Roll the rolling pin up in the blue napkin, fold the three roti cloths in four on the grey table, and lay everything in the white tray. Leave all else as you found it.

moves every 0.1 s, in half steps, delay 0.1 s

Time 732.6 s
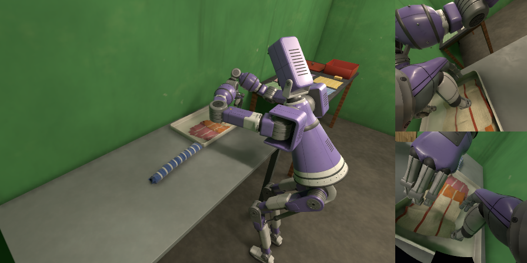C534 R557691627496600496432494427066t515506625i521587626m504588625r488588622e635668620 L575689602500600501446501416063t515492624i521414625m504414625r487414622e534648515

R537478517492510510500t500499500i500501500m500501500r500501500 L441472428502470498500i500498500m500498500
R543480518490510510500 L433476419502466498500t500502500r500499500
R547482520490510510500t500499500i500501500m500501500r500501500 L427478415504466498500i500498500m500498500r500498500e469484385
R545486518492510510500t500499500 L427484415502466498500t500502500
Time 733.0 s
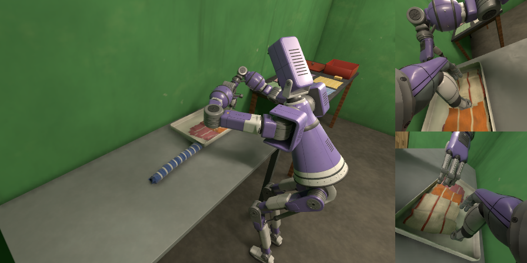C534 R565687630489599490428485432068t515505625i521588626m504588625r488589622e643670622 L562683587501600503466504406067t515494624i521412625m504412625r487412622e526645498

R541488514492510508500t500499500i500501500m500501500r500501500 L431490417502466498500i500498500m500498500r500498500
R538492511492510506500 L433496419502466498500t500502500
R534492509494508506500t500499500i500501500m500501500r500501500 L437498423502468500500i500498500m500498500r500498500
R534494509494506508500 L437500423500468500500t500502500
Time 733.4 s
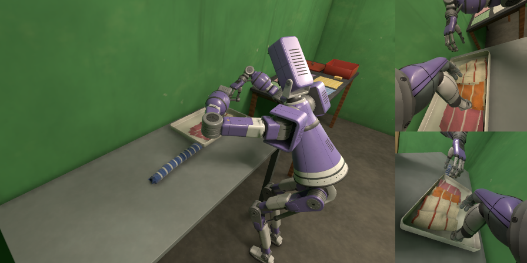C534 R573684633483597486424478439069t515505625i521589626m504589625r488590622e653672623 L548681570501600507489507401071t515496624i521410625m504410625r487410622e523644475

R536494509494506508500t500499500i500501500m500501500r500501500 L435502423500468500500i500498500m500498500r501498500e514496406
R534496507494506508500t500499500 L435502421500468500500t500502500e520494407
R534496505496506506500t500499500i500501500m500501500r500501500 L435500421502466500500m500498500r500498500e526496409
R534496505496506506500 L435498421502466500500t500502500i500499500
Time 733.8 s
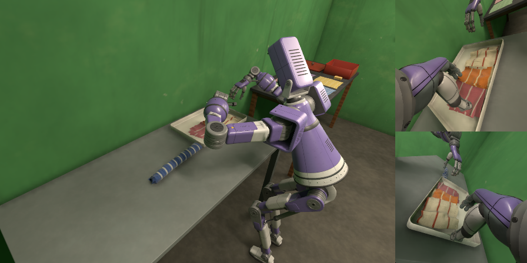C534 R579683635477596483423472442071t515504625i521590626m504590625r488590622e661674623 L537681556500600507509507401074t515497624i521408625m504408625r488408622e526643455

R532496505496506506500t500499500m500501500e544500496 L435500419502466500500i500498500r500498500
R530498505496506506500 L437500421500468502500m500499500
R530498505496506506500 L437500423500468502500t500502500m500499500
R528500503496506506500 L439502426502468502500
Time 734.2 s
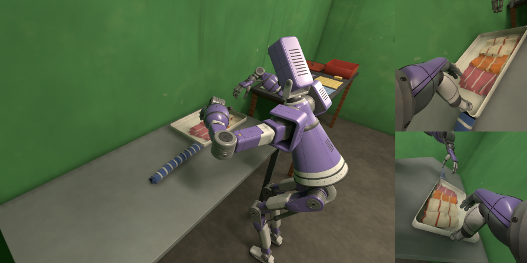C534 R586682636472594481422466447073t515503625i521590626m504591625r488591622e670675622 L522681537497600508535509407078t515499624i521407625m504407625r488406622e534643438

R522498503496504504500 L443502430502470500500i500499500m500499500r500499500
R520498501498504504500 L443500430502472500500
R518498501498504504500 L445502432500474502500t500501500i500499500m500498500r500499500
R520498501498504504500 L445506430500474502500i500499500
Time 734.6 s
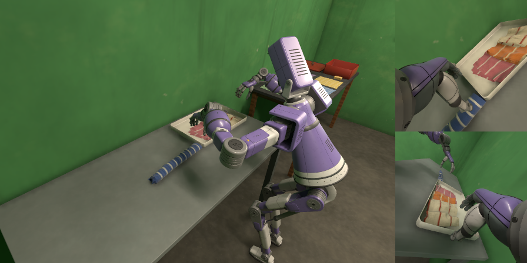C534 R591682636468593480421462451073t515503625i521590626m504591625r488591622e676676621 L510681523495599509554511417080t515501624i521406625m504406625r488405622e542643426

R518498501498502502500 L447510432502476502500i500499500r500499500
R516498503498502502500 L445514432502476502500
R514498501498504502500 L445518434500476502500t500501500i500499500m500499500r500499500
R514500501498504502500 L448520438500476502500
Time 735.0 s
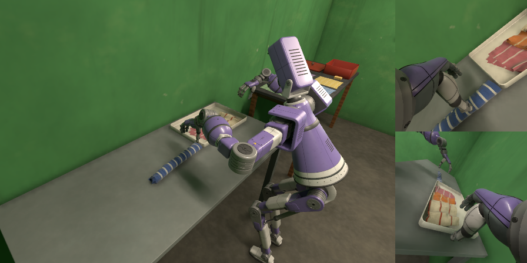C534 R594681636466592480421460453073t515503625i521590626m504591625r488591622e681676620 L501683510492599509566512426082t515502624i521405625m504405625r488404622e549643418

R512500500498502502500 L454520442502478502500
R510500500498502502500 L458522446502482502500
R510500500500502502500 L464522453500486502500e515504487
R508500500500502502500 L469522465500490500500e508506490
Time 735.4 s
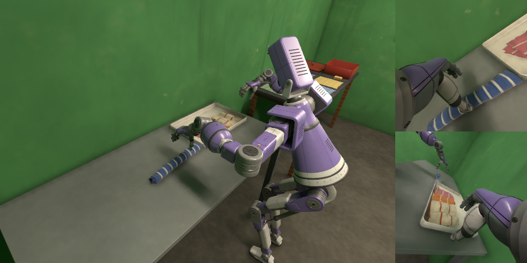C534 R596681637464591479421458455073t515503625i521590626m504591625r488591622e684676619 L490688496489599509577514438084t515503624i521404625m504404625r488404622e554642414

R506500500500502502500 L475520473500492500500
R504500500498502502500 L479520477
L483522479500496500500
R502498502500502502500 L487522485
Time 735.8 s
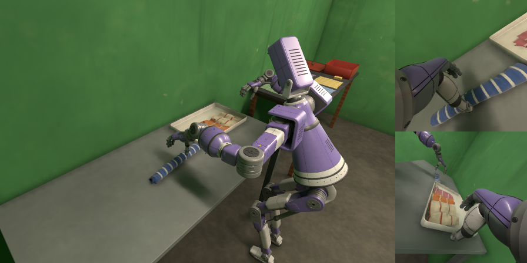C534 R598681637462590479421457456073t515503625i521590626m504591625r488591622e686676618 L485692491489599508580514441084t515503624i521404625m504404625r488404622e555643413

R502500500500502502500 L490520490
R502500500 L494514496
L498510498
hold
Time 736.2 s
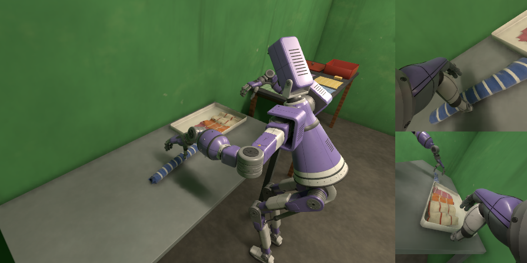C534 R598681637461590480421456457073t515503625i521590626m504591625r488591622e687676618 L483696489489599508581514442084t515503624i521404625m504404625r488404622e556643413

hold
hold
L498502500t500499500
L498506500
L498512500498500500500
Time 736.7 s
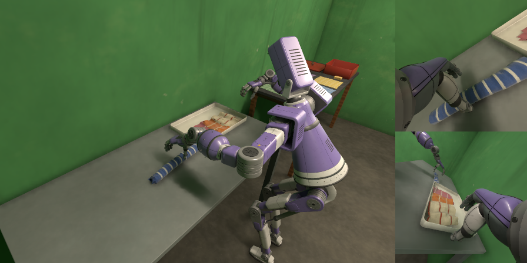C534 R598681637461590479421456457073t515503625i521590626m504591625r488591622e687676618 L483696489489599508581514442083t515502624i521404625m504404625r488404622e555643413

L498512500
L498512500t500499500i500501500m500502500r500501500
L498512500
L498512500500500498500i500501500
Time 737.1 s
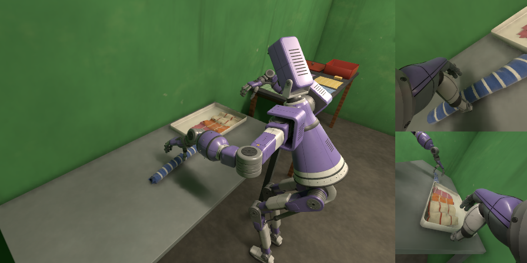C534 R598681637461590479421456457073t515503625i521590626m504591625r488591622e687676618 L483699489489599507581513442082t515501624i521405625m504405625r488404622e555643414

L498512500
L498512502
L498512502498500500500
L498512500t500499500i500501500m500501500r500501500
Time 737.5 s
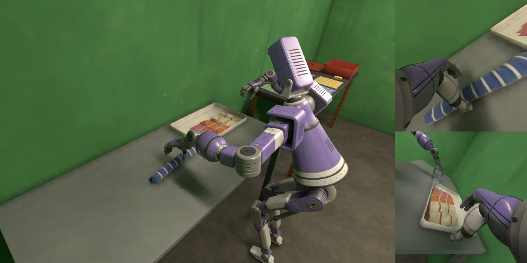C534 R598681637461590479421456457073t515503625i521590626m504591625r488591622e687676618 L482701489490599508581513442080t515501624i521405625m504406625r488405622e554643414

L498512500
L498512500500502498500i500501500
L498512500
L498512500498500498500
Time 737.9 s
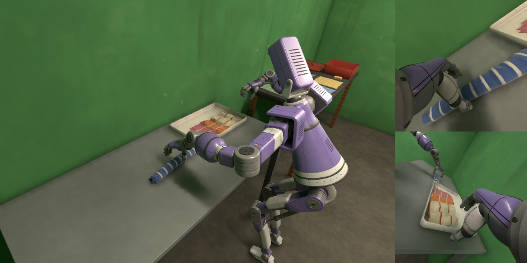C534 R598681637461590479421456457073t515503625i521590626m504591625r488591622e687676618 L482704489491599507580511441079t515500624i521406625m504406625r488405622e553644415

L498512500
L498512500t500499500i500501500m500501500r500502500
L500512500
L500512500
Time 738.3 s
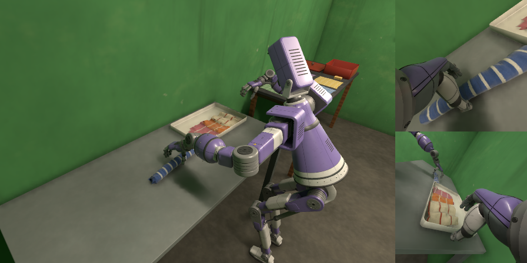C534 R598681637461590479421456457073t515503625i521590626m504591625r488591622e687676618 L482706489491599506581510442078t515499624i521407625m504407625r488406622e552644416

L500512502
L498512502t500499500i500501500m500501500
L500512502498500498500
L500512500i500501500
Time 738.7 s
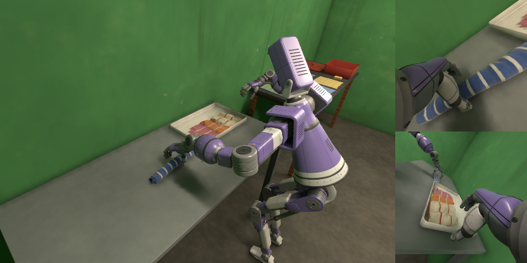C534 R598681637461590479421456457073t515503625i521590626m504591625r488591622e687676618 L481709489491599506581510442076t515499624i521407625m504408625r488407622e552644416

L500512500t500498500r500501500
L500512500t500499500i500502500m500501500
L500512500
L500512500t500499500m500501500r500501500
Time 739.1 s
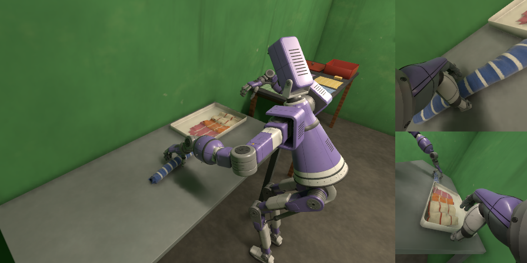C534 R598681637461590479421456457073t515503625i521590626m504591625r488591622e687676618 L482711489492600505581509442074t515497624i521409625m504408625r488408622e551645417

L498508500m500501500
L498504500
L500502500
hold
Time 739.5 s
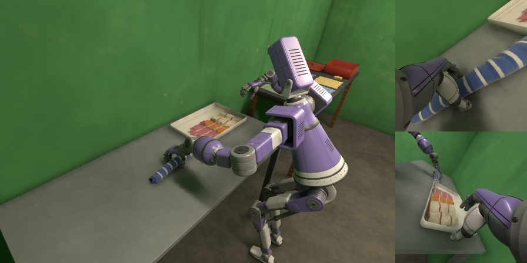C534 R598681637461590479421456457073t515503625i521590626m504591625r488591622e687676618 L481713489492600505581509442072t515497624i521410625m504409625r488409622e550645417

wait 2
Lt500494500i500505500m500505500r500504500
hold
Lt500494500i500505500m500505500r500504500
Lt500495500i500505500m500505500r500504500
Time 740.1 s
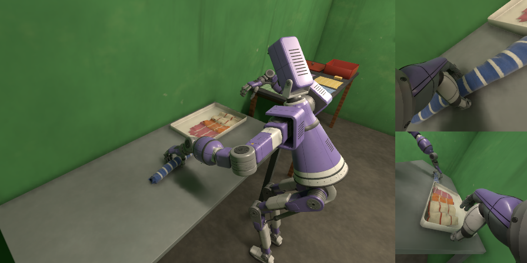C534 R598681637461590479421456457073t515503625i521590626m504591625r488591622e687676618 L481713489492600505581509442063t515492624i521414625m504414625r488412622e550645417

Lt499495500i500505500m500505500r500505500
Lt499496500i500505500m500505500r500505500
Lt500496500i500505500m500505500r500505500
Lt500496500i500505500m500505500r500505500
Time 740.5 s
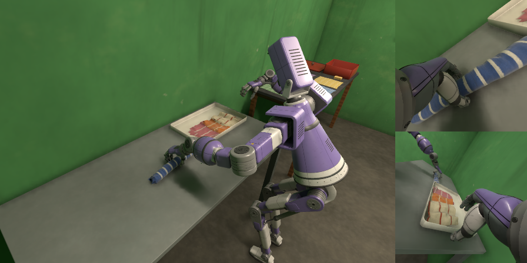C534 R598681637461590479421456457073t515503625i521590626m504591625r488591622e687676618 L481713489492600505581509442052t515487624i521420625m504419625r488418622e550645417

Lt500496500i500505500m500505500r500505500
Lt500496500i500505500m500505500r500505500
Lt500496500i500505500m500505500r500505500
Li500505500m500505500r500505500
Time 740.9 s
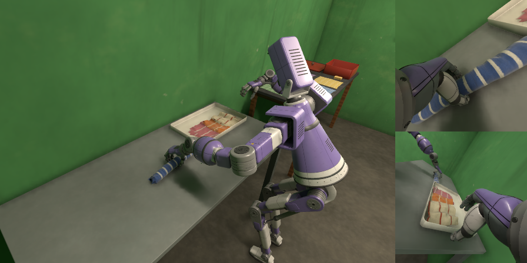C534 R598681637461590479421456457073t515503625i521590626m504591625r488591622e687676618 L481713489492600505581509442041t515482624i521426625m504426625r488424622e550645417

Lt500496500i500505500m500505500r500506500
Li500505500m500505500r500506500
Lt500496500i500505500m500505500r500506500
Lt500495500i500506500m500505500r500506500
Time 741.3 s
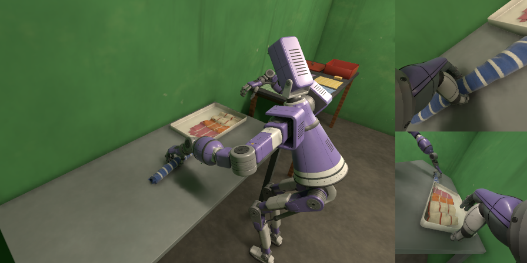C534 R598681637461590479421456457073t515503625i521590626m504591625r488591622e687676618 L481713489492600505581509442036t515481624i521431626m504430625r488430622e550645417

Lt500499500i500506500m500506500r500506499
Li500507500m500506500r500507499
Li500508499m500507499r500507499
Li500509499m500507499r500506500
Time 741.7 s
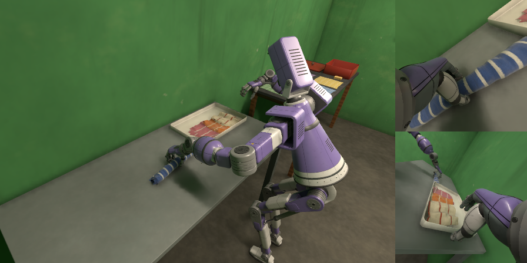C534 R598681637461590479421456457073t515503625i521590626m504591625r488591622e687676618 L481713489492600505581509442035t515484625i521434626m504434626r488434622e550645417

Lt500496499i500505499m500507499r500506500
Lm500507499r500506499
Lt499495500m500507499r500507499
Lt499492500i500505499m500503499r500507499
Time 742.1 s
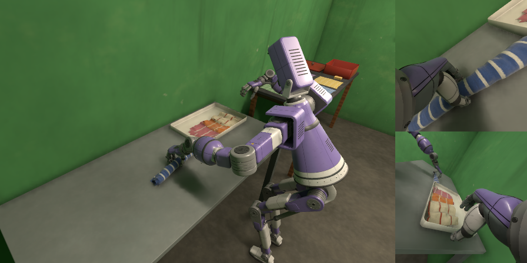C534 R598681637461590479421456457073t515503625i521590626m504591625r488591622e687676618 L481713489492600505581509442035t516488625i521438626m504439626r487440622e550645417

Lt500482498i499509497m500504497
Lt500473496i499513496m501506497r501505498
Lt501470495i499515495m501507497r501506498
hold
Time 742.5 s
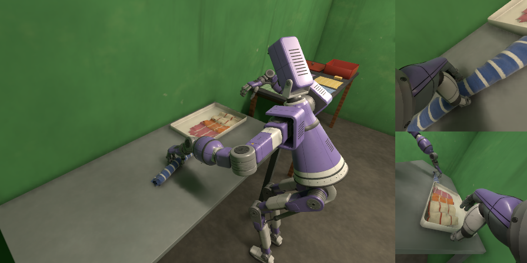C534 R598681637461590479421456457073t515503625i521590626m504591625r488591622e687676618 L481713489492600505581509441034t516489625i521439626m504440626r487441623e550645417

Lt500470494m500508497
hold
Li499516495
hold
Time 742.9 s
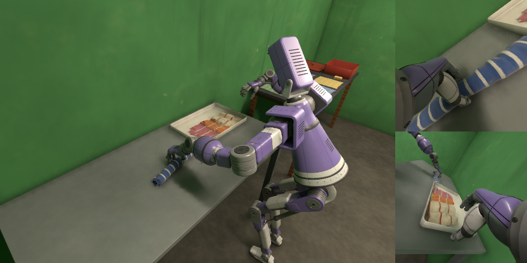C534 R598681637461590479421456457073t515503625i521590626m504591625r488591622e687676618 L481712489492600505581509441034t516488625i521439626m504440626r487441623e550645417

hold
Lt500470494i499517494m501509496
hold
hold
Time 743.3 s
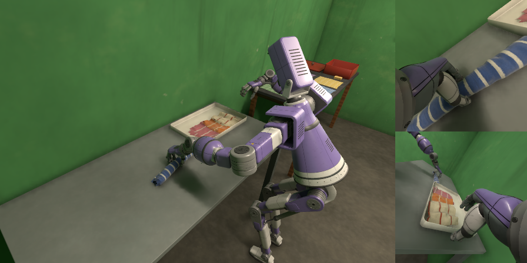C534 R598681637461590479421456457073t515503625i521590626m504591625r488591622e687676618 L481713489492600505581509441034t517488625i521439626m504440626r487441623e550645417

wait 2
L500500500
L500498500t500469494m500509497
L500494500
L500488500
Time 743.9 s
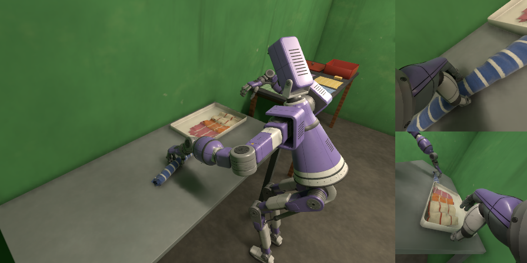C534 R598681637461590479421456457073t515503625i521590626m504591625r488591622e687676618 L481713489492600505581509441033t517488625i521439626m504440626r487442623e550645417

L498484500
L498482500r501506498
L500480500
L500476500
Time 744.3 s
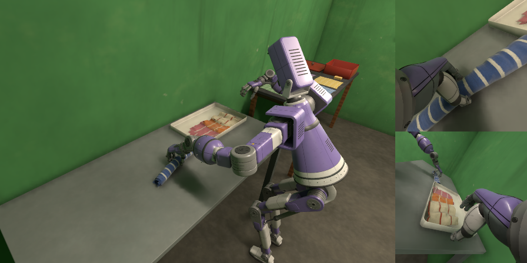C534 R598681637461590479421456457073t515503625i521590626m504591625r488591622e687676618 L481710489492600505581509442033t517488625i521439626m503441626r487443623e551644417

L500472500
L500470500500502498500
L500466500
L498464500i499517494
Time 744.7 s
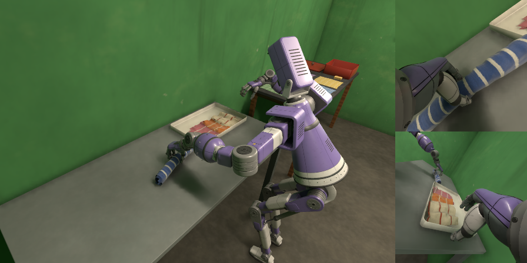C534 R598681637461590479421456457073t515503625i521590626m504591625r488591622e687676618 L481705489493600505580509441033t518488625i521439626m504441626r487443623e552644416

L498460500
L498460500
L500464500
L500472500
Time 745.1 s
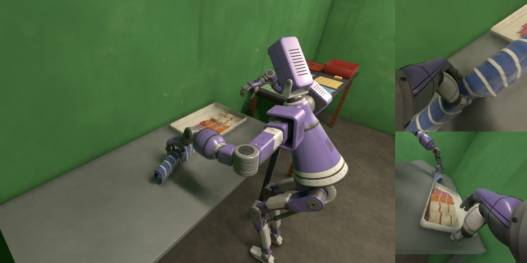C534 R598681637461590479421456457073t515503625i521590626m504591625r488591622e687676618 L481698489493600505580509441033t518489625i522440626m504441626r487443623e552643416

L500484500t497488499i499505498m501502499r501503499
Lt498479497i499510497m501504498r501504498
L500498500t499471495i499514495m501507497r501505498
Lt499467493i499516494m500508496
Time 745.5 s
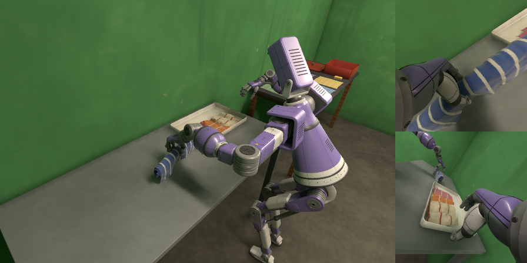C534 R598681637461590479421456457073t515503625i521590626m504591625r488591622e687676618 L481694489493600505580509441034t518489625i521439626m504441626r487443623e553643416

hold
hold
hold
Lm501508497
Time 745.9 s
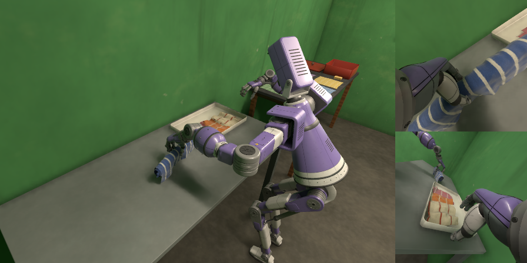C534 R598681637461590479421456457073t515503625i521590626m504591625r488591622e687676618 L481694489493600505580509441033t518489625i521440626m504441626r487443623e553643416

hold
hold
hold
hold
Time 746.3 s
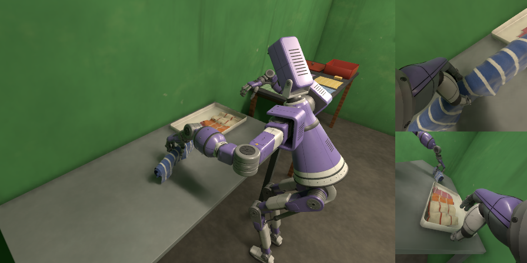C534 R598681637461590479421456457073t515503625i521590626m504591625r488591622e687676618 L481694489493600505580509441033t518488625i521439626m504441626r487443623e552643416

hold
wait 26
L498494502
L498486502
L496474506500502500500
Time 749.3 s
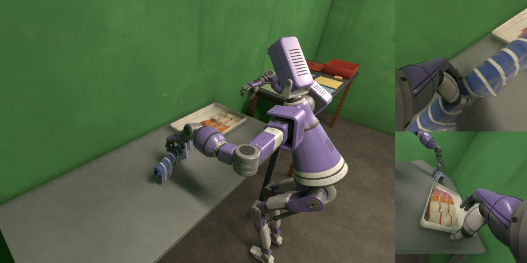C534 R598681637461590479421456457073t515503625i521590626m504591625r488591622e687676618 L481693489493600505580509441033t518488625i521439626m504441626r487443623e552643416

L496466510
L495464516502502502500
L495464520502502502500
L497470526502504502500
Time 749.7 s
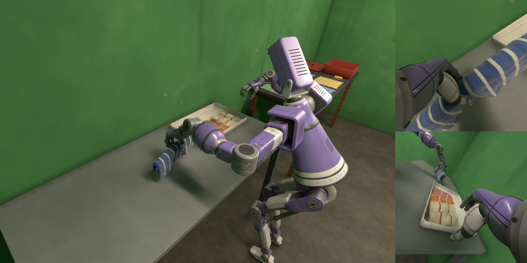C534 R598681637461590479421456457073t515503625i521590626m504591625r488591622e687676618 L480687491492600506579510440033t518488625i521439626m504441626r487443623e551643417

L497480530502504502500
L501488538502504502500
L504490546502504502500
L510492556502504502500
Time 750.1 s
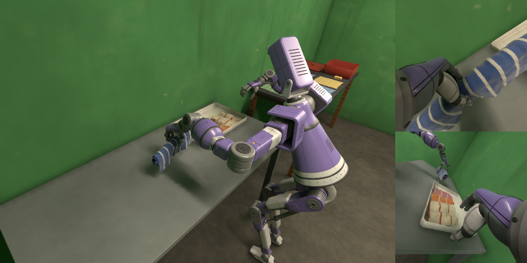C534 R598681637461590479421456457073t515503625i521590626m504591625r488591622e687676618 L479683498491599507578512438033t518488625i521439626m504441626r487443623e548643419

L511492565502504502500
L515492573502504502500
L519492577502504502500e466500539
L523494581504504502500e466498543
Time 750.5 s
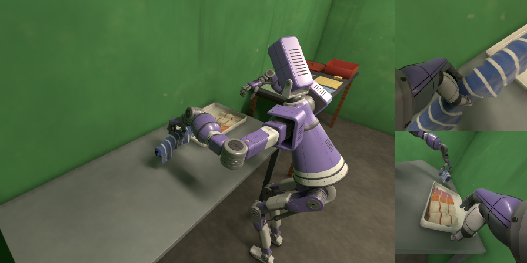C534 R598681637461590480421456457073t515503625i521590626m504591625r488591622e687676618 L481682512490599509576513436033t518488625i521439626m504441626r487443623e542644426

L523494585504504504500e466496547
L523496589502506504500
L523494587502506502500
L523496585504504502500
